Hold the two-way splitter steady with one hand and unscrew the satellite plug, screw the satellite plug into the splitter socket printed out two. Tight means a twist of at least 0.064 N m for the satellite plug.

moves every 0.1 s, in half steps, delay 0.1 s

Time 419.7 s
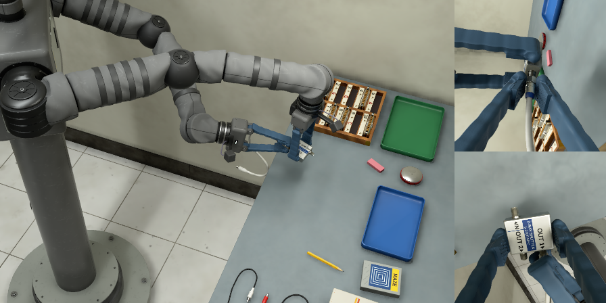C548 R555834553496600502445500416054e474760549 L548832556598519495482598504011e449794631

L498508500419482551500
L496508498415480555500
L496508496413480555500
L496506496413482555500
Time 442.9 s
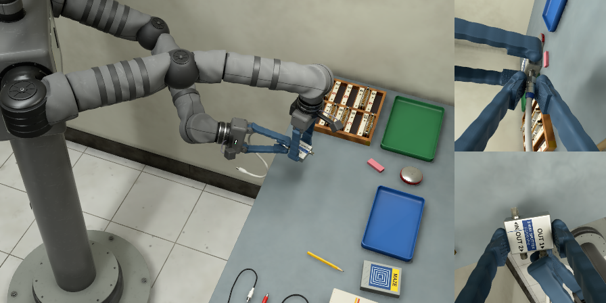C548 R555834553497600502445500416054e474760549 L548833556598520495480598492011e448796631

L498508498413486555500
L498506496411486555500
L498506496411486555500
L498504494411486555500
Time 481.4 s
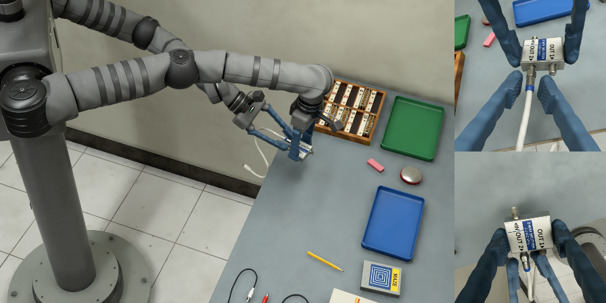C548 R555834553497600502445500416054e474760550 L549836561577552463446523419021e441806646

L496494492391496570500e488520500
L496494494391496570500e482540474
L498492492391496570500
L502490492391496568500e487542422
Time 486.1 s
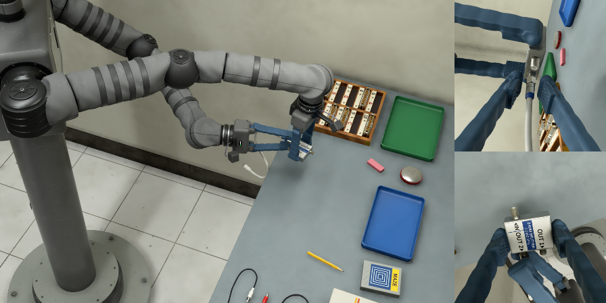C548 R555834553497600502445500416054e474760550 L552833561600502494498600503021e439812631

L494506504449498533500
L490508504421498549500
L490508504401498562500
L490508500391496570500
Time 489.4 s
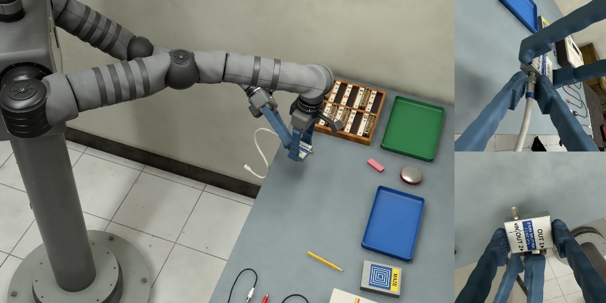C548 R555834553496600502445500416054e474760549 L550835558553538424461431438011e436816632

L504504506573504453500
L504502506573504453500e502494518
L504500506573502453500e510482528
L504500506573502451500e519470536
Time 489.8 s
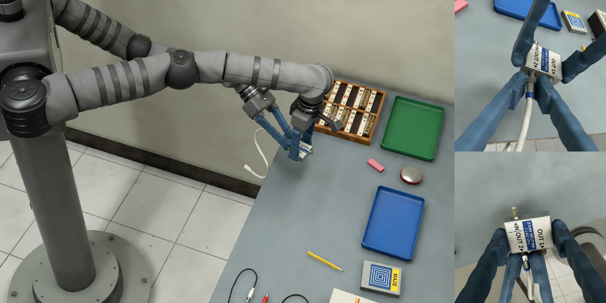C548 R555834553496600502445500416054e474760549 L550836559565551444447477418011e436816635

L504500506573504451500e518470528
L504500506573504453500
L504498506571504453500
L504496504573504453500
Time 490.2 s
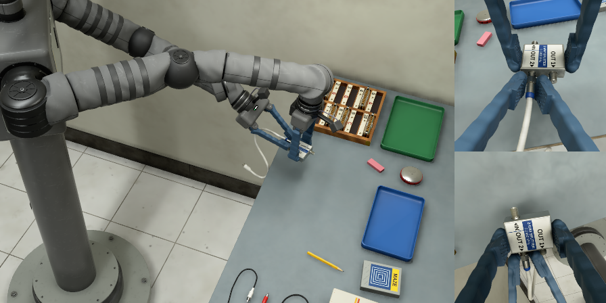C548 R555834553497600502445500416054e474760550 L551836560579550465447529420010e438812639

L504496504573502453500
L504496504573502453500
L502494504573502453500
L502494504575502453500
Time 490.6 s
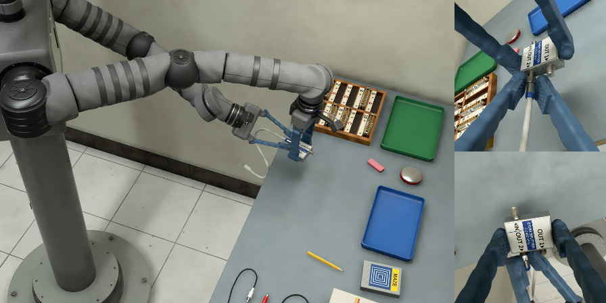C548 R555834553497600502445499416054e474760549 L552835561592536483461573444011e437814636

L502494502575502453500
L502494500573502453500
L502494500565502459500
L500494500551502467500
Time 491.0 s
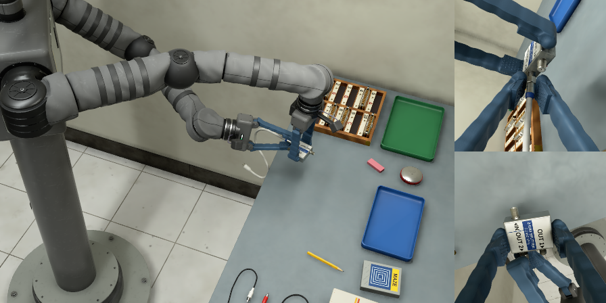C548 R555834553497600502445500416054e474760550 L552834561599512493487598482011e437814632

L500496500534502479500
L500498498518502490500
hold
hold
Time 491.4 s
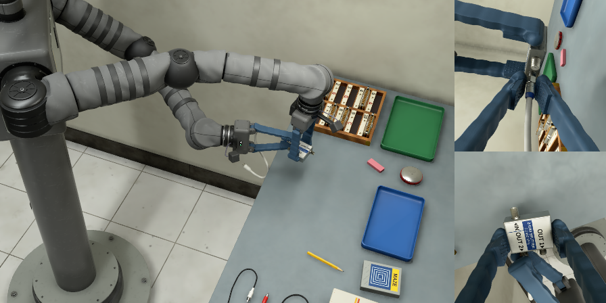C548 R555834553497600502445500416054e474760550 L552834561600501494499600502011e438813630

hold
L500500500500500500510
L500500500500500500509
hold
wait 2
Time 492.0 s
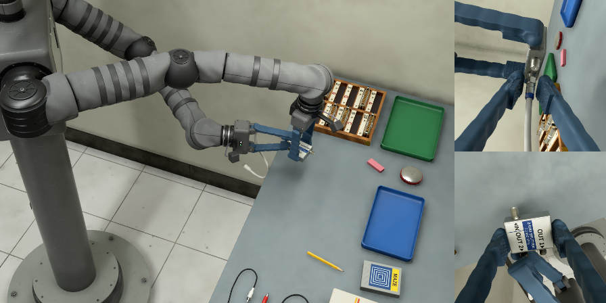C548 R555834553497600502445500416054e474760550 L552833561600501494499600502021e438813630

L500500500
L498500500498500502500
L492502500490500508500
L486502502480500514500
L482500502472498518500
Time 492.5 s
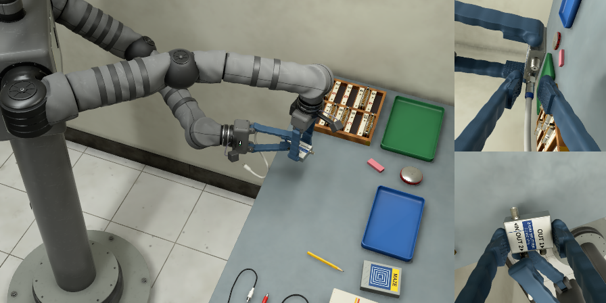C548 R555834553497600502445500416054e474760550 L551834561600503493497600499020e438813631

L480498502464498523500
L480498502462498525500
L478498502460498527505
L478494500460500527500
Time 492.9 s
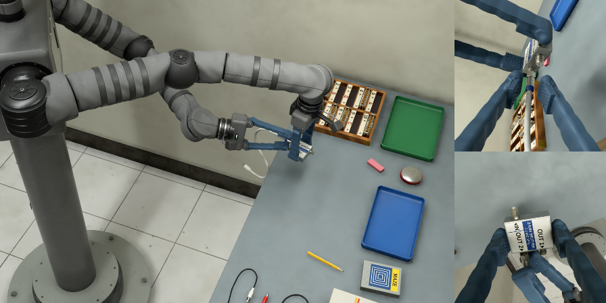C548 R555834553497600502445500416054e474760549 L548834562598516492483596478020e436816634

L476492502460500527512e492504526
L476492504460500525500e492504528
L470488506460498525513e495500532
L460482509460498525500e497496540
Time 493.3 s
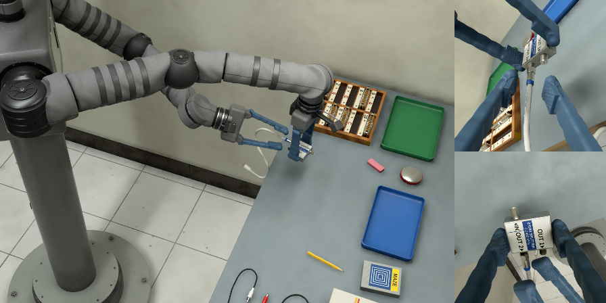C548 R555834553497600502445500416054e474760550 L544832562595528487469585457038e434817638

L444474513468498523515e491498548
L422468515480500514500
L408462521
L404458532
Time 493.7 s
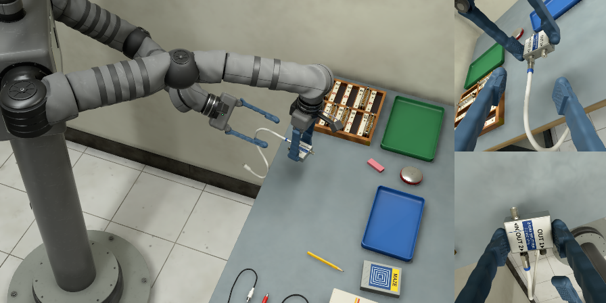C548 R555834553497600502445500416054e474760549 L533828564591537482460572443060e433817646

L413456547
L423458563
L435460567
L447468557
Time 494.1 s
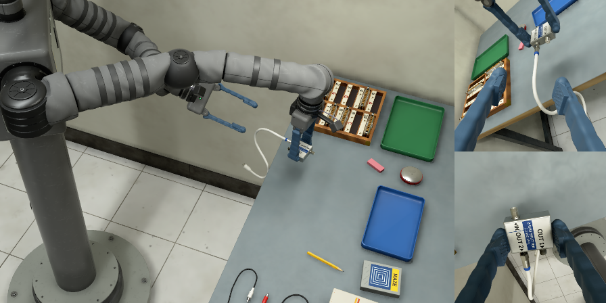C548 R555834553497600502445500416054e474760549 L518820573591537482460571442060e426821656

L463478537
L478488518
hold
hold
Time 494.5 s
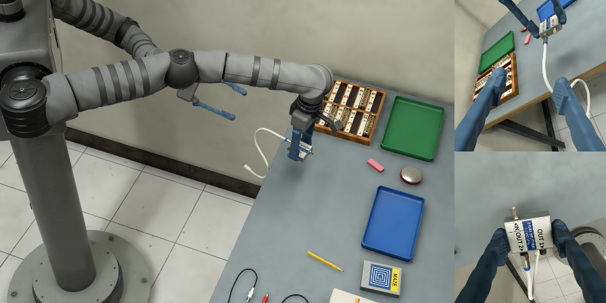C548 R555834553497600502445500416054e474760550 L512817579591537482460571443060e422821663

hold
R500478500500496500500
R502454498500488500500
R502428498500476500500
R502418496500464500500
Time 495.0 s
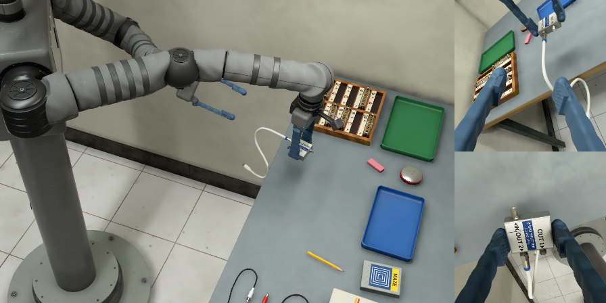C548 R555831553497600502447500415054e474758550 L512817579591537482460571443060e422821663

R500424496500456500500
R500434494500452500500
R500450494500452502500
R502462494500452500500
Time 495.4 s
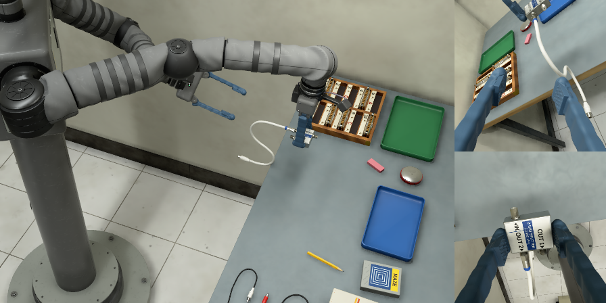C548 R555818552497600501469500405054e474751550 L512817579591537482460571443060e422821663

R502474496500454500500
R502480496500454500500
R502486496498454500500
R502492494500454500500
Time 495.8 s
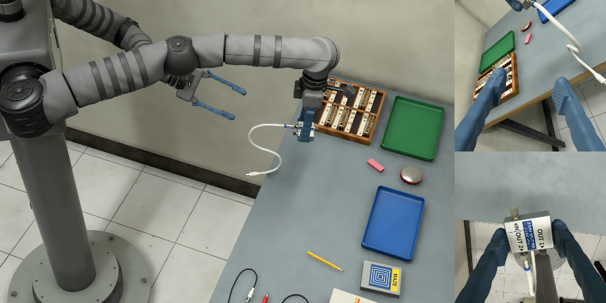C548 R556812551497600500497500400054e474748548 L512817579591537482460571443060e422821663

R502496496500452500500
R502496496500452500500
R502496496500452500500e500488498
R502496494500454500500
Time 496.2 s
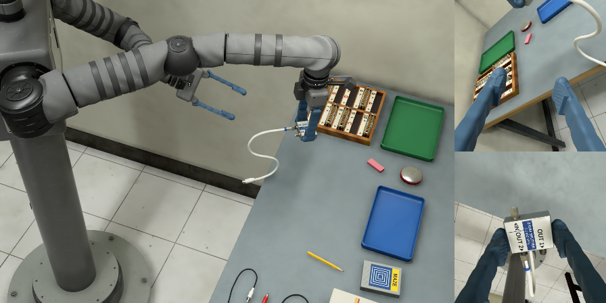C548 R556811551497600499525500403054e475748547 L512817579591537482460571443060e422821663

R502496496500454500500
R504498494500454500500
R502498496500452500500
R502498496500452500500
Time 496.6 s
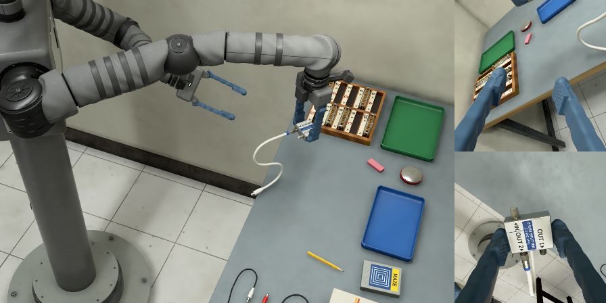C548 R556811550497600498551500414054e475746546 L512817579591537482460571443060e422821663

R502498496500452500500
R504498498500452498500
R504498496500452498500
R504498496500454500500
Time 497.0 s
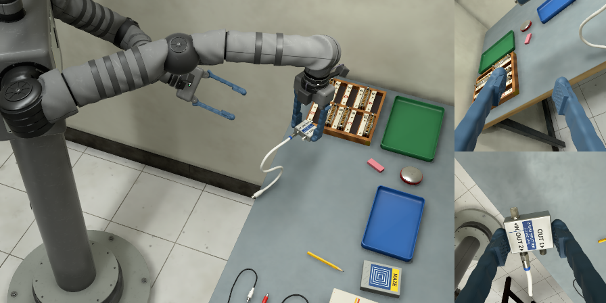C548 R557811549498600498573500432054e475745546 L512817579591537482460571443060e422821663

R504498496500454500500
R504498494500454500500
R502498496500452500500
R502498498500452500500
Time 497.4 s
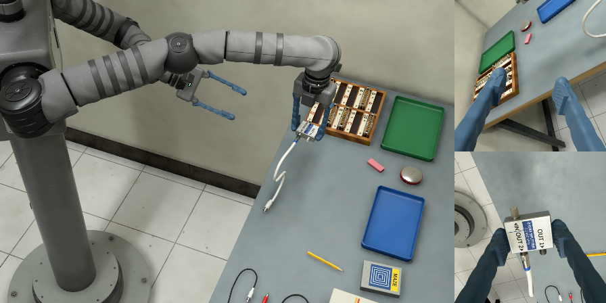C548 R558810548499600497589499455054e475744546 L512817579591537482460571443060e422821663

R502498498500452500500
R504498496500454500500
R504498496500454500500
R504498498500452500500
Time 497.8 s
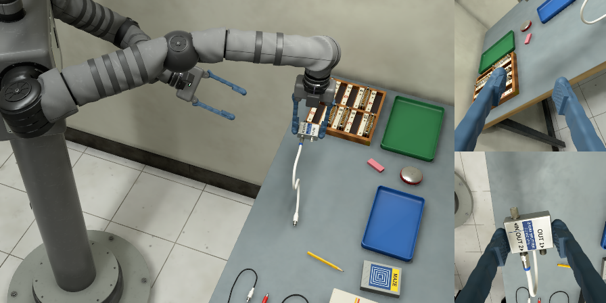C548 R558810548500600497598499483054e474743546 L512817579591537482460571443060e422821663

R504498498500452500500
R504498498500452500500
R504498496500454500500
R504498496500454500500
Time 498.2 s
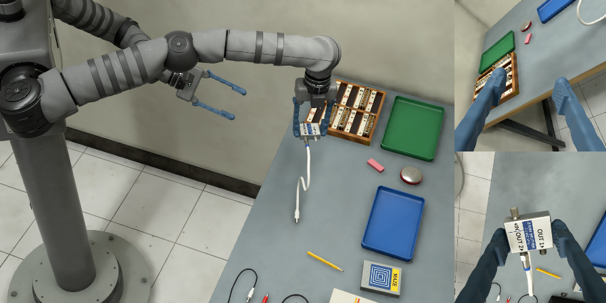C548 R559810547501600498599499511054e475743545 L512817579591537482460571443060e422821663

R504498498500454500500
R504500498500452500500
R504500498502452500500
R502504498502456500500
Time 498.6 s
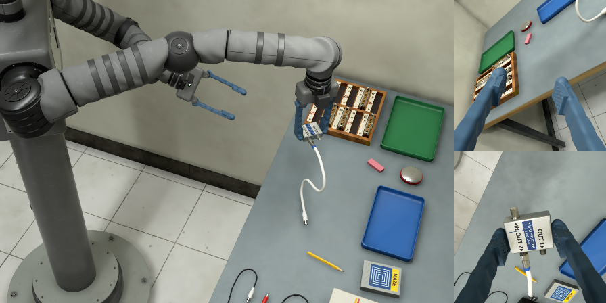C548 R560810547502600498592499539054e475742544 L512817579591537482460571443060e422821663

R500530498
R498562500500498500500e498514510
R494580500498522500500
R494578502498536498500
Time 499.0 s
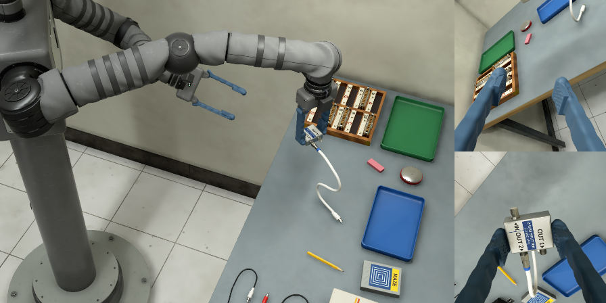C548 R560814546502600500584499555054e475743544 L512817579591537482460571443060e422821663

R492570502500544498500
R492566502500548498500
R492566500500548500500
R490570502500548500500
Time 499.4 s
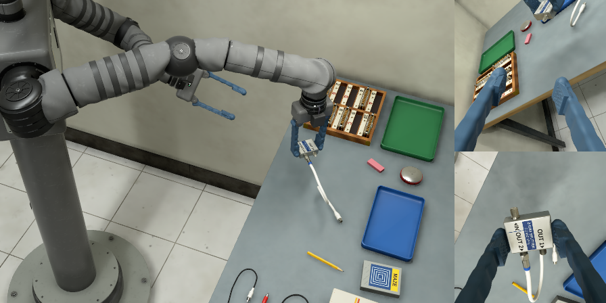C548 R558827547502600499594499533054e475748547 L512817579591537482460571443060e422821663

R492574500500546500500
R490576500500548500500
R492580500500548498500
R492586502500546498500
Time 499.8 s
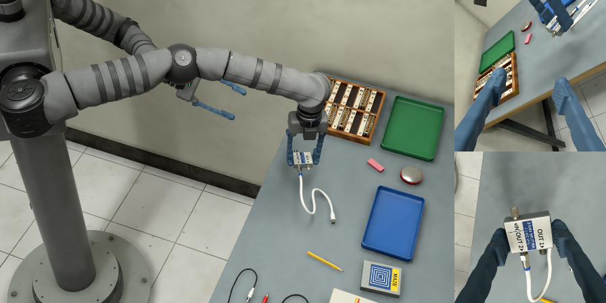C548 R557840547501600498600499505054e475756548 L512817579591537482460571443060e422821663

R492586502500540498500
R494578502500530500500
R498556500500518500500
R500538500
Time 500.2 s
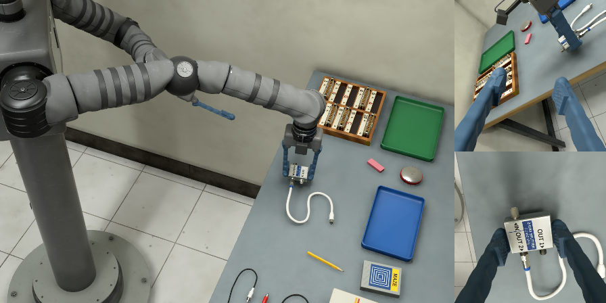C548 R555854547501600498598499480054e475765547 L512817579591537482460571443060e422821663

R500520500
R500512502
R500504500
hold
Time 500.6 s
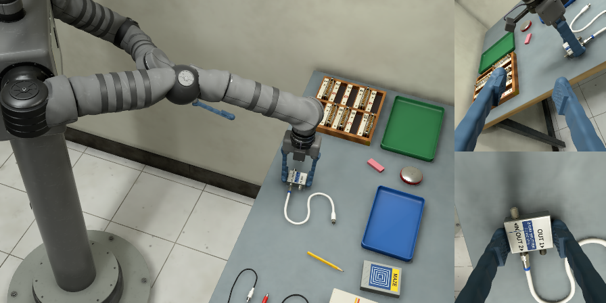C548 R555859547501600497597499477054e475769545 L512817579591537482460571443060e422821663

hold
hold
R500500500500500500526
hold
hold
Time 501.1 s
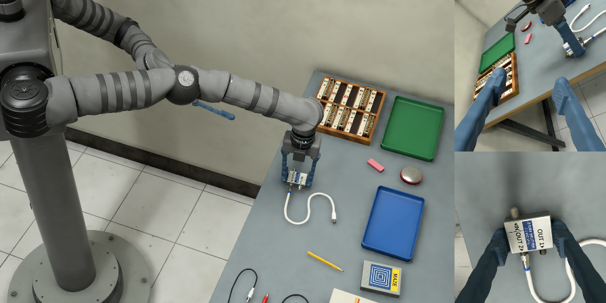C548 R555860547501600498597499477054e475769545 L512817579591537482460571443060e422821663

hold
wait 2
R500498500
R500484500
R500466500500500500504
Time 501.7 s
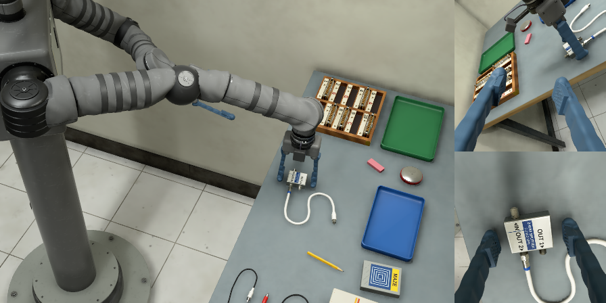C548 R555860547501600498597499477080e475769545 L512817579591537482460571443060e422821663

R500440502
R500420502500500500508
R500408500
R498406500500502500510
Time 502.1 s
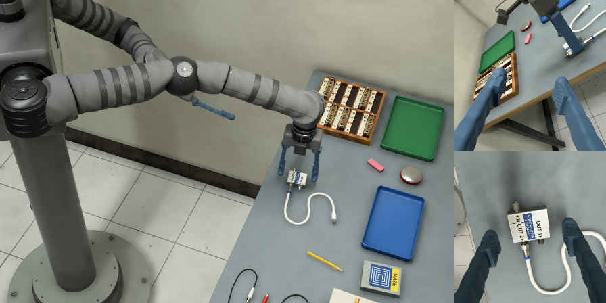C548 R555851547501600498597498477080e474763549 L512817579591537482460571443060e422821663

R498420500
R500438500
R500464500
hold
